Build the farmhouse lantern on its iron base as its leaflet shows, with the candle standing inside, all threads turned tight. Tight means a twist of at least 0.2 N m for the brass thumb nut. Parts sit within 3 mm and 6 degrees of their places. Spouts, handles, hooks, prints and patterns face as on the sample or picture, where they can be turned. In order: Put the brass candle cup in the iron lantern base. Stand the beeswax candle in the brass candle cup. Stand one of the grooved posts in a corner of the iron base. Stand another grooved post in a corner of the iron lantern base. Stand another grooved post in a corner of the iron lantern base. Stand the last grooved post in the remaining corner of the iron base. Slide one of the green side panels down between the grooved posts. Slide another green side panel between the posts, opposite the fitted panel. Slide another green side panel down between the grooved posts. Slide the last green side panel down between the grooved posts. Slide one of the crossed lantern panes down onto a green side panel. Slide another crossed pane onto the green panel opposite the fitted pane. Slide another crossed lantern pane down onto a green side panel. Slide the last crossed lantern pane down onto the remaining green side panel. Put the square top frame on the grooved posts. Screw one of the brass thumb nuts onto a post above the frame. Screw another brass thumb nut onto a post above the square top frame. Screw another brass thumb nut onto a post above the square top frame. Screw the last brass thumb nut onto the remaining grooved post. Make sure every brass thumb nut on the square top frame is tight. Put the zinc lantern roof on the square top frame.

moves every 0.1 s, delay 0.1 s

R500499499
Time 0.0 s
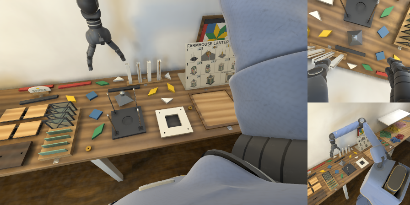C551 R434600401500600500409500459152t500408677i515590678m485590678e538483376

hold
hold
R499499498e498501502
Re498499503
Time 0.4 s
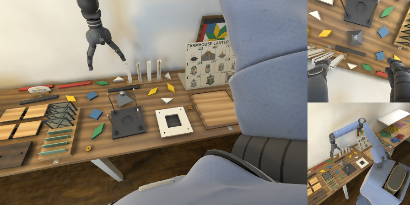C551 R434600401500600500409500459152t500408677i515590678m485590678e538483376

Re498498504
Re498499504
Re498498505
Re498497505
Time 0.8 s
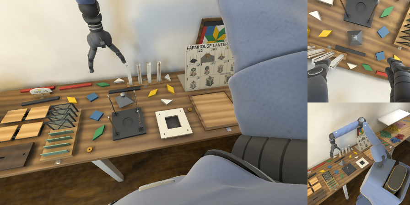C551 R434604401500600500409500459152t500408677i515590678m485590678e538486377

Re498496505
Re497497506
Re497495506
Re497495506
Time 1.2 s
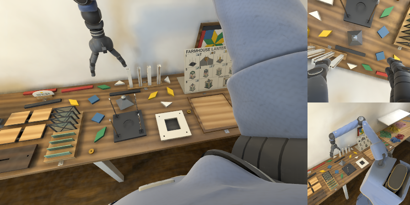C551 R434611400500600500409500459152t500408677i515590678m485590678e537490378

R500500498e497495506
Re497494506
Re497494506
Re496495506
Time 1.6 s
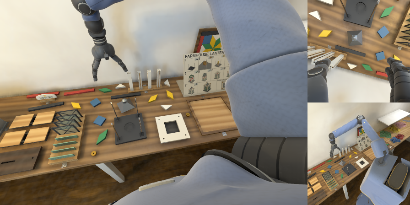C551 R434619400500600500409500459152t500408677i515590678m485590678e536495380

Re496495506
Re496494506
Re496494506
Re496494506
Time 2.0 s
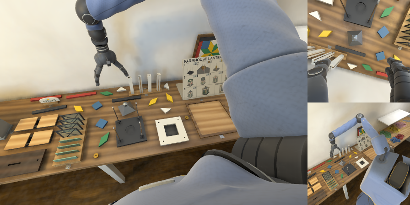C551 R434627400500600499409500459152t500408677i515590678m485590678e535499383

Re496494505
Re496495505
Re496495505
Re496494505
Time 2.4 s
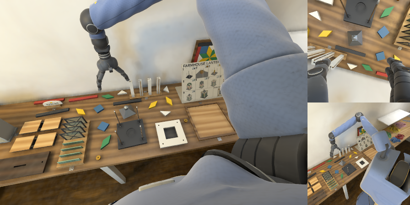C551 R434638400500600500409500459152t500408677i515590678m485590678e533506384

Re496495505
Re496495504
Re496495504
Re495495504
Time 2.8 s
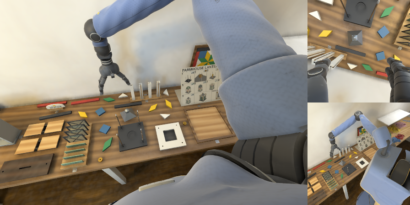C551 R434647400500600500409500459152t500408677i515590678m485590678e531511386

Re495495504
R500498499e496496503
Re497498502
Re498499502
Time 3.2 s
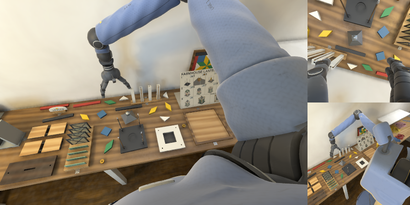C551 R434655400500600499409500459152t500408677i515590678m485590678e530516387

Re497499502
hold
R499498498e498501501
Re498501501
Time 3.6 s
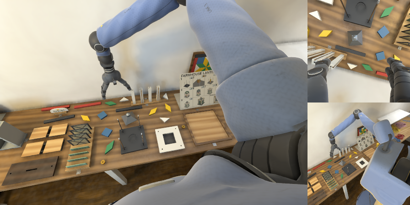C551 R434659400500600500409500459152t500408677i515590678m485590678e529518388

hold
hold
hold
hold
B499500498
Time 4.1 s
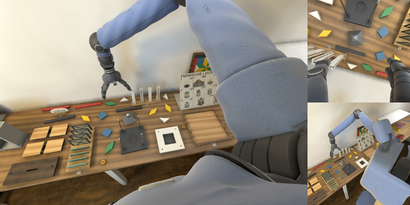C551 R434660400500600500409499459152t500408677i515590678m485590678e529519388

B497500491
B492500479
B487501465
B482502453
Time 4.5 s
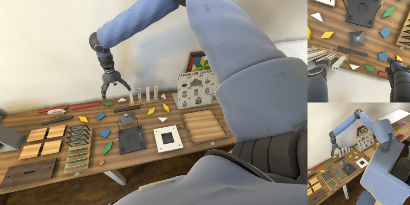C551 R435660400500600500409500459152t500408677i515590678m485590678e530518387

B478502443
B476502435
B474502429
B473502427
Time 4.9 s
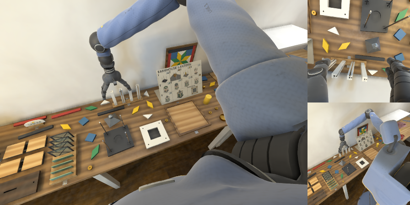C551 R435659400500600500409499459152t500408677i515590678m485590678e529518388

B473503427
B473503429
B475502435
B479501443
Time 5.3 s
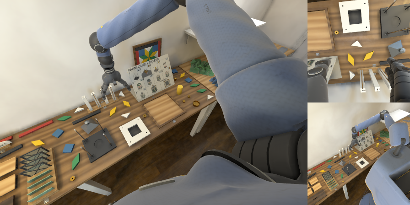C551 R434660400499600499409499459152t500408677i515590678m485590678e528519388

B483501453
R499500500 B487501465
B492501479
B497500492
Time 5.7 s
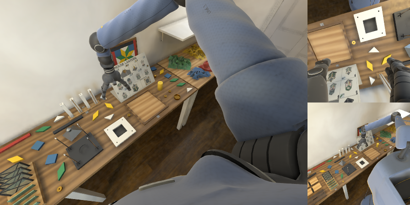C551 R434660401499600500409499459152t500408677i515590678m485590678e528519389

hold
hold
hold
hold
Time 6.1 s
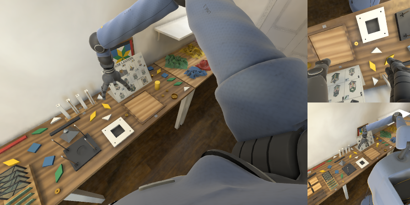C551 R434660400500600499409499459152t500408677i515590678m485590678e529519388

hold
hold
hold
hold
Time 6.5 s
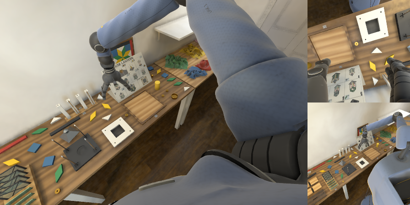C551 R434659400499600500409499459152t500408677i515590678m485590678e529519388

hold
R511502503500502500500t500505500i500495500m500495500
R525506509500505500500t500512500i500488500m500488500
R538511514500508500500t500511500i500489500m500489500e531510506
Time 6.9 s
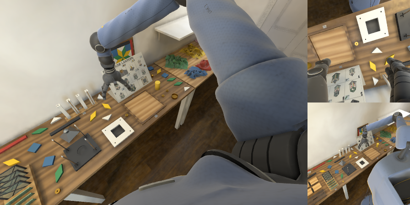C551 R436660401500600500408500460152t500410677i515589678m485589678e531519388

R547514518500511500500t500510499i500490499m500490499e538512506
R552515521500512500500t500507499i500489499m500489499e542513505
R555516521500512500500t500506500i500489500m500489500e544512503
R555516521501512500500t500506500i500488500m500488500
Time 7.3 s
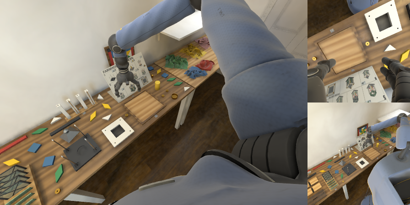C551 R453666408499600499404499472129t500423677i515575678m485575678e548523391

R555517522501512499500t500507500i500487500m500487500
R555517521500512499500t500508500i500488500m500488500e549529500
R554516522500512500500t500508500i500488500m500488500e550532498
R556517522500513500500t500509500i500495500m500495500e550534495
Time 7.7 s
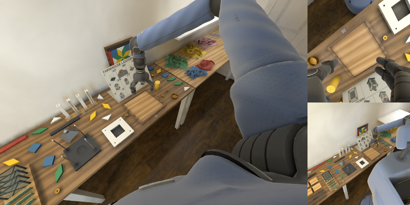C551 R480674420500600500400500492103t500433677i515557678m485557678e569531391

R555516522501512500500t500509500i500495500m500495500e544527493
R556517521501512499500t500509500
R555516521501512499500t500509500i500497500m500497500
R555516522500512499500t500505500i500493500m500493500e531514491
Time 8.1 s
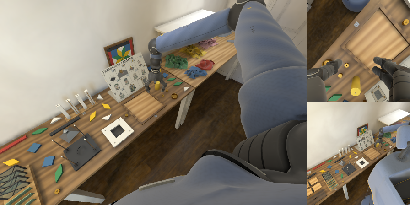C551 R504683430499600500401499511084t500443677i515550678m485550678e589541387

R555516522500512500500i500499500m500499500e528511491
R554516522501512500500t500507500i500495500m500495500
R551515521501512499500t500502500i500502500m500502500
R546517517501510499500
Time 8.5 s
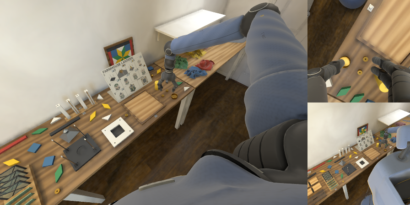C551 R529691441499600500404500530074t500450677i515546678m485546678e602546383

R538517514501508500500e517524493
R524518509501506500500e508524497
R511519503
R501511500
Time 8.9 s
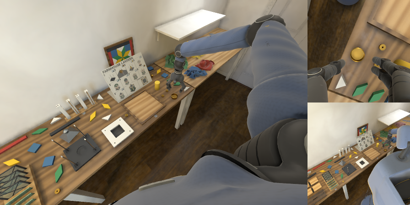C551 R545699448500600500409500542075t500451677i515548678m485548678e609554380

hold
hold
hold
hold
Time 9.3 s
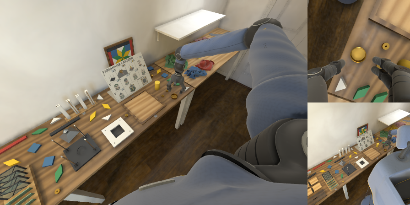C551 R546703448500600500409500542075t500451677i515548678m485548678e609556380

hold
hold
hold
R499497498
R499496497
